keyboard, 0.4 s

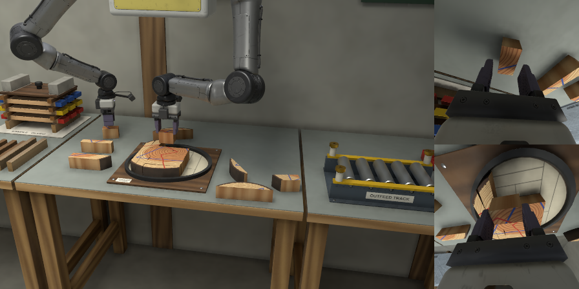R -178 537 1355, -1 100 0, 99 1 -16, 54. L -447 578 1549, 0 100 0, 17 0 -99, 49. Base. Camera 1454, 1 40 92, 100 -2 0

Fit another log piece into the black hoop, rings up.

R> a1 f35 s1 x8 L> d2 f16 s2
